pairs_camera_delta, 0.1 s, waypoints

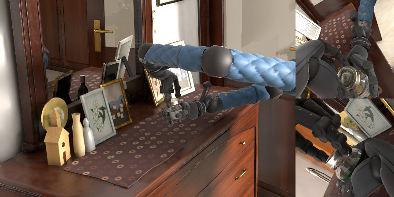R 90 60 1734, -28 26 -92, -95 4 30, 18, tips 16 32 120, 26 73 123, 6 59 118, -14 43 57. L 86 6 1755, 15 95 26, -38 30 -88, 32, tips 17 -12 123, 26 -77 125, 6 -43 75, -13 -40 67. Camera 688, -5 -95 -30

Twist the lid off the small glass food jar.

R: position x=+0 y=+0 z=+0 rotation rx=+0.1 ry=-0.1 rz=+0.1 grip=-15 thumb thumb_x=+7 thumb_y=+36 thumb_z=-18 index index_x=-1 index_y=-13 index_z=-1 middle middle_x=+0 middle_y=-9 middle_z=-5 ring ring_x=+0 ring_y=-1 ring_z=+0 | L: position x=+0 y=+0 z=+0 rotation rx=-0.2 ry=+0.0 rz=+0.0 grip=-20 thumb thumb_x=+5 thumb_y=-46 thumb_z=-16 index index_x=-4 index_y=+43 index_z=-19 middle middle_x=+0 middle_y=+0 middle_z=-3 ring ring_x=+0 ring_y=+0 ring_z=-3
